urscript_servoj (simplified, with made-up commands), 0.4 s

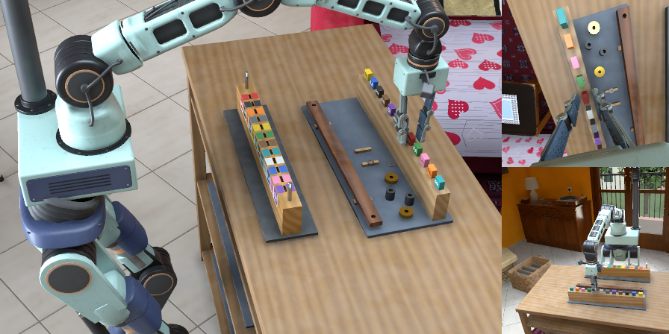R joints 1 62 -8 49 8 70 -99, 701 -48 108, 0 1 -100, -100 -1 0, 30. Torso joints 386. Base. Camera 57 -1341 1169, 17 76 -63, 97 -23 -1
servoj([0.0157, 1.0837, -0.1449, 0.8534, 0.1441, 1.2154, -1.7198])
rq_move(199)
set_torso([0.386])
set_base([0.000, 0.000, 0.0000])

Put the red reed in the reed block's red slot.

servoj([0.0120, 1.0747, -0.1464, 0.8718, 0.1424, 1.1972, -1.7187])
rq_move(239)
